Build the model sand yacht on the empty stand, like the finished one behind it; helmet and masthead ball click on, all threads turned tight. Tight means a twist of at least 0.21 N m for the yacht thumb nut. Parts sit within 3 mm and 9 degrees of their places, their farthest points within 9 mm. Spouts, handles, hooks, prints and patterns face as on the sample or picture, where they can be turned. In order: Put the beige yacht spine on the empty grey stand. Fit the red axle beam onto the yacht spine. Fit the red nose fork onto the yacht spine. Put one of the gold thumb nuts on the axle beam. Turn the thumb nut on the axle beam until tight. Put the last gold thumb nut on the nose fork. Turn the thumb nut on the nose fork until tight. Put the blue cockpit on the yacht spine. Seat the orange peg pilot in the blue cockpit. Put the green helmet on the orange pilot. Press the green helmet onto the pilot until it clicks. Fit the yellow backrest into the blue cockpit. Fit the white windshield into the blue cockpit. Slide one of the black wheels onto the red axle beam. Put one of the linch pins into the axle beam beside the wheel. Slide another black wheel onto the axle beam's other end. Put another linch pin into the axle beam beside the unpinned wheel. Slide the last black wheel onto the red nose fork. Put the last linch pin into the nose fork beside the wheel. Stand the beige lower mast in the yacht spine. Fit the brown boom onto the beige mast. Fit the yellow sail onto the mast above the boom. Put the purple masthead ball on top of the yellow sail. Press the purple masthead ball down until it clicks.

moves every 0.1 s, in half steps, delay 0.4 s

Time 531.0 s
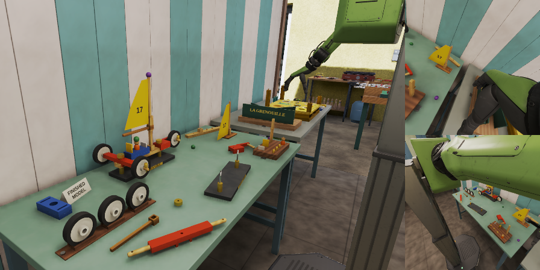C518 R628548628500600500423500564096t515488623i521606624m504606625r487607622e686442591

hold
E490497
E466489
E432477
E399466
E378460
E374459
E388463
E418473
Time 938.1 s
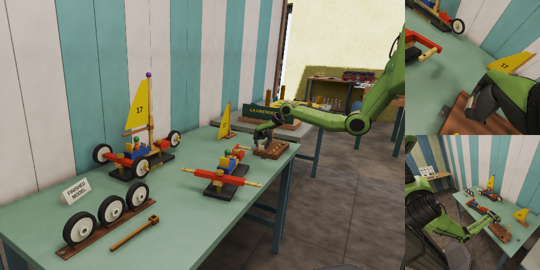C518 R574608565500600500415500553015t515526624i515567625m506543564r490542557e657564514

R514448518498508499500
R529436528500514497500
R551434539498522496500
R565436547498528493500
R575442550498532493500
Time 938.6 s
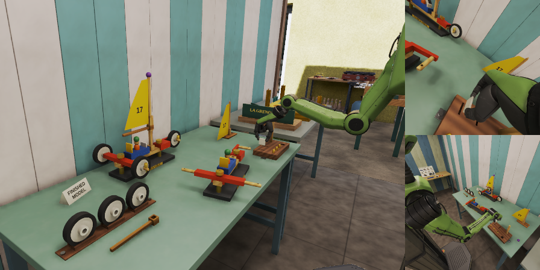C518 R574600565500600500416500554015t515526624i515567625m506544563r490542556e656564515

R581446549499536494500
R586452545501538496500
R584456541501538496500
R582462537502536497500
R580464536504536498500
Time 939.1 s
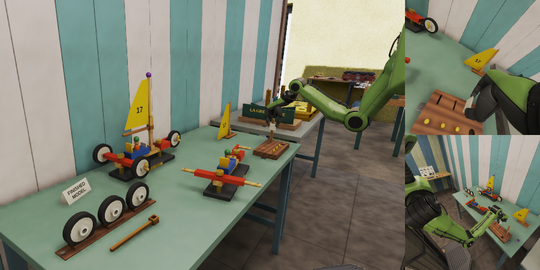C518 R590582576504600497431505572015t515526624i515567625m506544563r490542556e662563525

R580466533504538498500
R578470529504536498500
R570480524506532499500
R560492519506528499500
R542506513503520500500
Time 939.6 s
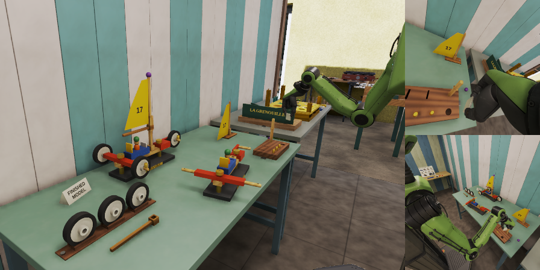C518 R611571586505600498460504591015t515526624i515567625m506544563r490543556e675560537

R526516509501512498500
R512512504500506500500
R504504501
hold
hold
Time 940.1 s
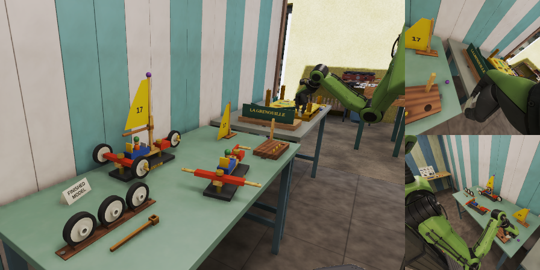C518 R626568591505600500483500599015t515526624i515567625m506544563r490542556e688557544

B500500502
B501500509
R500500500 B501500519
B502500530
B502500540
R498500499 B503500549
B503500557
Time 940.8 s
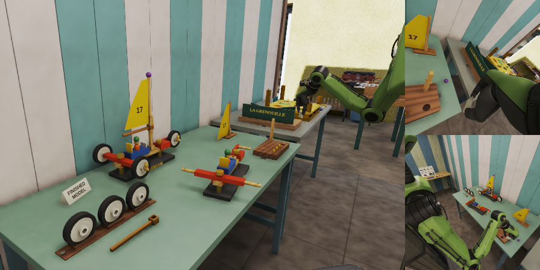C518 R626570592505600500485500599015t515526624i515567625m506544563r490543556e689557544

R499500499 B503500563
B504500569
R499500499 B504500575
B505500579
B505500582
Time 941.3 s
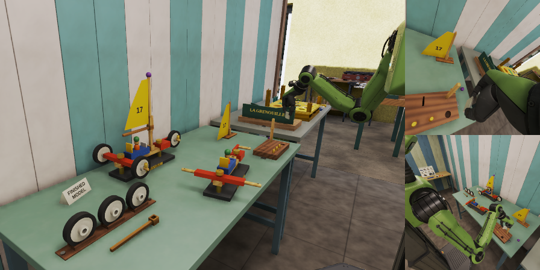C518 R604570583505600501470500595015t515526624i515567625m506544563r490543556e674557545

B505500583
B504500583
B504500582
B504500579
B505500575
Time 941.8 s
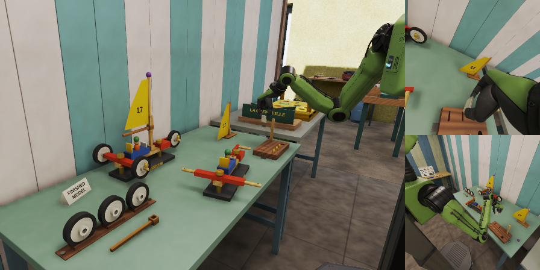C518 R569570559504600502445501583015t515526624i515567625m506544563r490543556e646557542

B504500570
B504500564
B503500556
B503500547
B502500539
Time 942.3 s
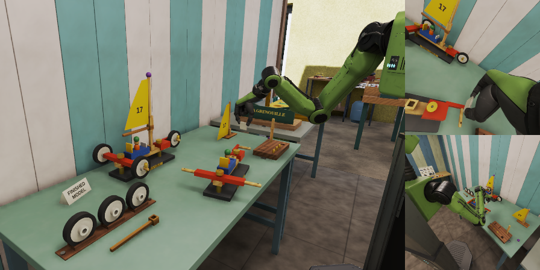C518 R541570525503600503423501564015t515526624i515567625m506544563r490542556e620557531

B502500529
B501500519
R502500502 B501500509
hold
hold
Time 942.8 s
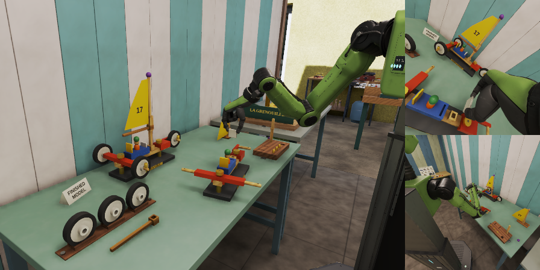C518 R528570498503600504412500547015t515526624i515567625m506544563r490543556e604557519

hold
hold
R500518496498498500500
R498538494498496500500
R498556492496494500500
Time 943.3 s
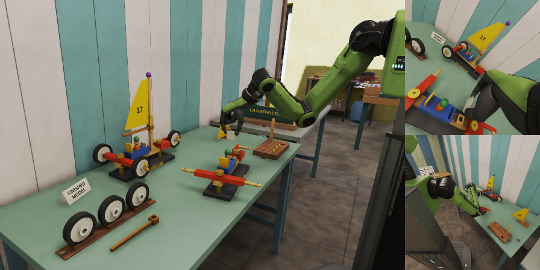C518 R526570493502600504410500544015t515526624i515567625m506544563r490543556e601557517

R500562492496492500500
R502556492496494500500
R502542494496496500500
R500522496
R500508498t503519495i502484496m500501500r500501499
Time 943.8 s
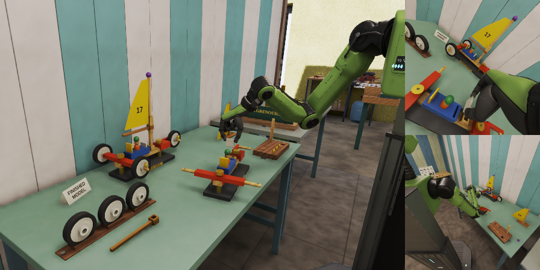C518 R526579492503600502409502541015t515526624i515567625m506544563r490543556e605558517

hold
hold
R500500500500498502500i503482495
R502504498
R502508498500496500500
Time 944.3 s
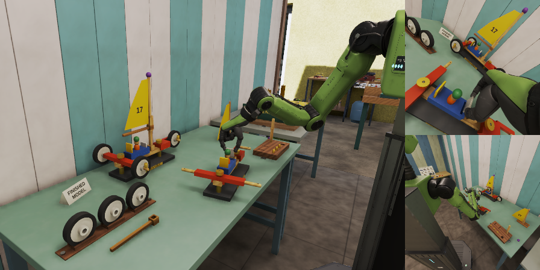C518 R526586491503600500408503539015t516526624i515568625m506545563r490543556e609560516

R502510498
R500510500
R500508500
R500508500
R500510500
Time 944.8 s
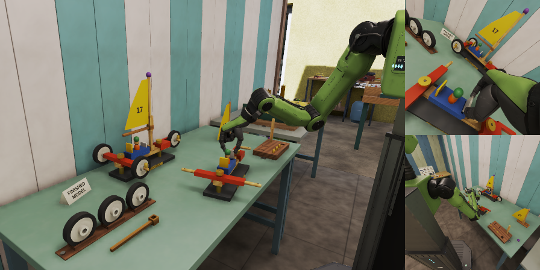C518 R526587490502600500407502537015t517527624i516568625m506545563r490543555e610561516

R502512500
R500512500t500517495
R500510500500498500500
R500510500
R500512500
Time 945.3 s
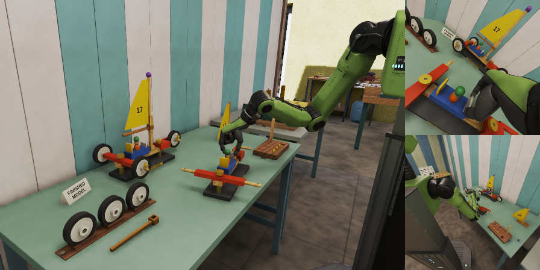C518 R526590490503600500407502537015t517527624i516568625m506545563r490543555e611561516

R500512500
R500510500
R500508500
hold
hold
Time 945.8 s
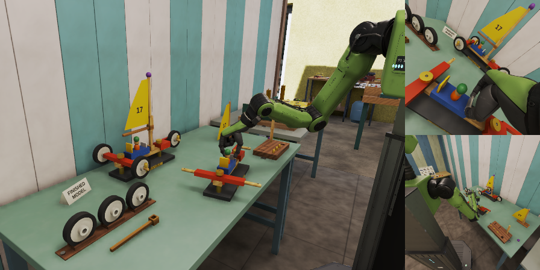C518 R526592490503600500407502536015t515527624i516568625m506545563r490543555e612561516

R498502500500500500500
Rt502517495i502483495
Rt501508498i501492498
Rt500499500i500501500
Rt500499500i500502500
Rt500498500i500503500
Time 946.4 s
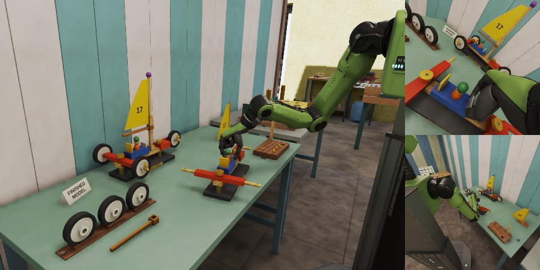C518 R526594490503600500407503535015t515526624i516568625m506545563r490543555e612561516

Rt500497500i500504500
Rt500493500i500507500m500499503r500499503
Rt500493500m500499506r500497506
Ri500504500r500498507
Rm500500506r500498506
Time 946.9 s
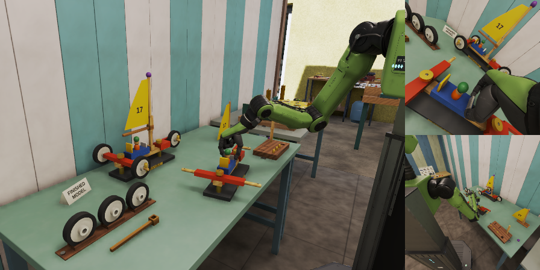C518 R526594490503600500407503535020t515523624i516570625m506545563r490543555e612561516

Rm500500505r500499505
Rm500499505
Rr500500502
hold
hold
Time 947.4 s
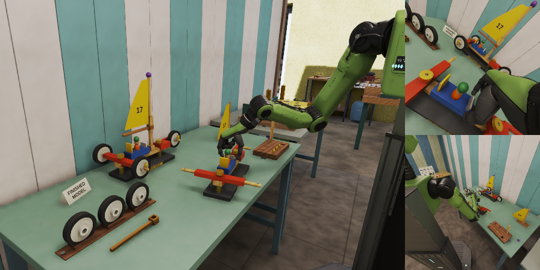C518 R526594490503600500407503535029t515516624i515577625m506544570r490540563e612561516

R500482500500502500500
R498462500502504500500
R490446506502510502500
R480446515500516502500
R461466529498524504500
R447492543496530506500
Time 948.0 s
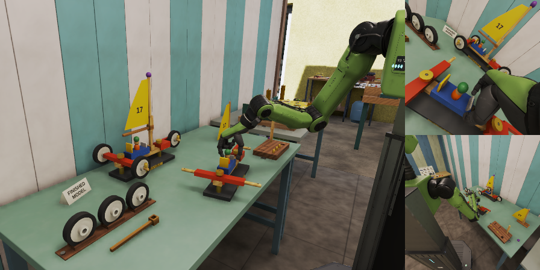C518 R526593490503600500407503536029t515516624i515577625m506543574r490540566e612561516

R442510554494534506500
R444516558494534508500
R452516555494532508500
R463516549494526508500
R475512539496520506500
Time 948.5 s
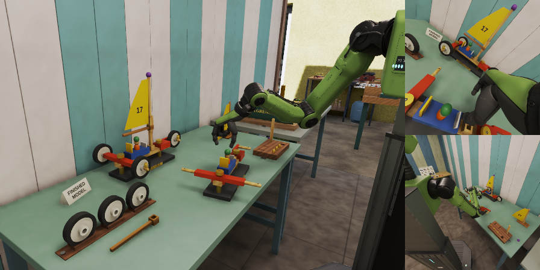C518 R520583495500600499413501549029t515516624i515577625m506543574r490540566e603557517

R483508530498514504500
R492504516
hold
hold
hold
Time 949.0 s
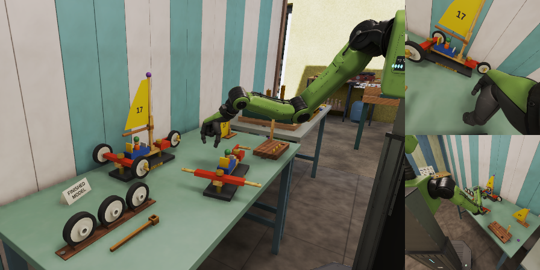C518 R507587509493600493430500572029t515516624i515577625m506543574r490540566e597553520

hold
Rt500497501i500505501m500500504
Rt500489502i502514502m499505523
Rt500479501i505519501m498529544
Rt500477498i506522498m498552543
Rt500483497i506515497m498552526
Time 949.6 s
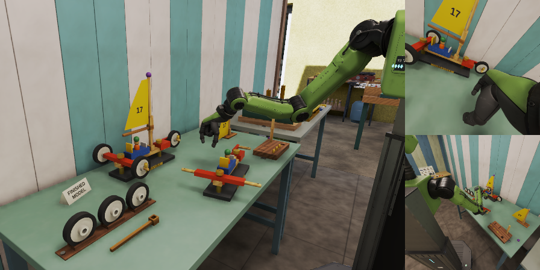C518 R506588511492599493433500574029t515516624i515577625m506543574r490540566e596553520

Rm503533506
Rm502517500
Rm502508500
R500500502 B501500501
B507500506
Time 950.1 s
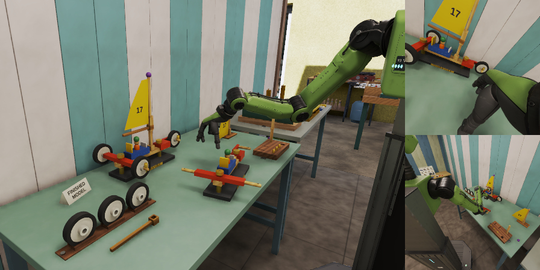C518 R506588511492599493433500574095t515489624i522604625m504595626r490540566e596553520

B520500515
B535501525
R492504494 B547501534
B555502540
B561502543
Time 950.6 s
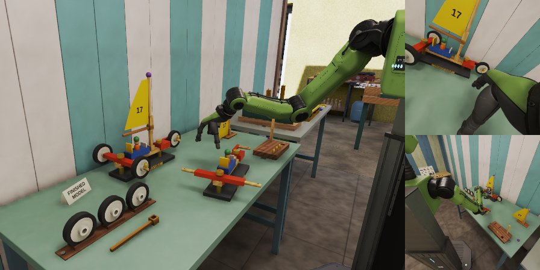C518 R504587509492599493432499573096t515487623i523603625m506606625r490540566e595553520

B563503544
B561502542
B554502538
R502498500 B545502531
B533501524
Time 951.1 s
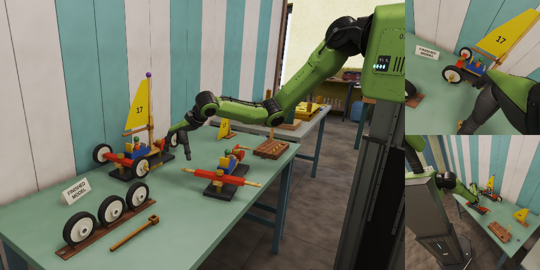C518 R476588479493599492424500565096t515487623i523603625m506606625r490540566e565553499

B519501512
R505498506
hold
hold
R501498498
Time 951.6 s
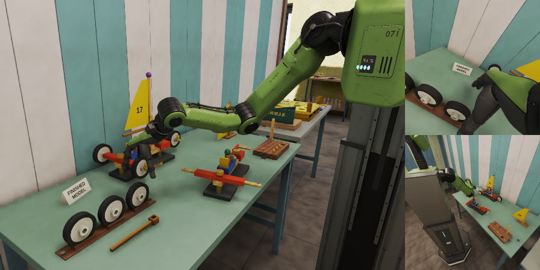C518 R449588440494599492416500554096t515487623i523603625m506606625r490540566e536553474

hold
hold
hold
hold
R501500498t500512502i500494500m500493500
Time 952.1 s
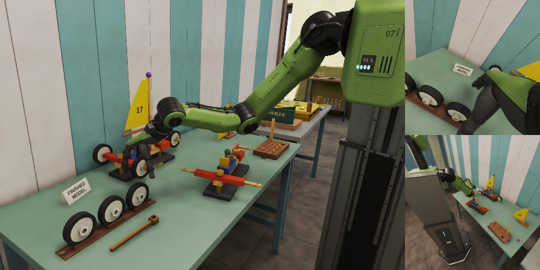C518 R449588440494599491416499554096t515487623i523603625m506606625r490540566e535553473

Rt500517502i500490500m500488500
R501500498t500515501i500490500m500489500
Rt500510500i501490500m500488500
Rt500510500i501489500m500488500
Rt500512500i500489500m500488500
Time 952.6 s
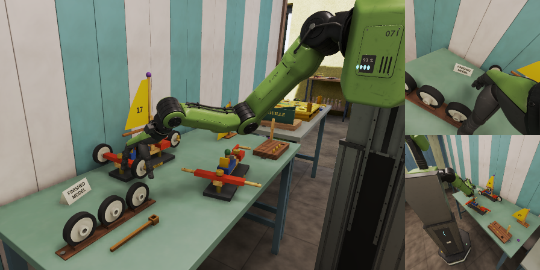C518 R449588440494599491416500554096t515490624i523602626m506605626r490540566e534553473

Rt500511500i500490500m500488500
Rt500499500i500498500m500496500
Rt500504499i500496499m500497499r500500499
Rt500502500i500495500m500496500r500501500
Ri500495500m500495500r500500501
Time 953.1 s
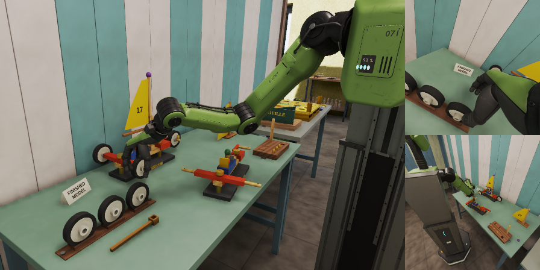C518 R449588440494599491416500554054t515514625i524582626m506583626r490540566e534553473

Rt500501500i500499500m501500500r500500501
Rt500510498i499496499m500496499r500500499
R500508500t500504500i500498500m500498500r500500499
R502526501496500501500t500509498i500495499m500494499r500500498
R502544501493500504500t500496500i500501500m500500501r500500501
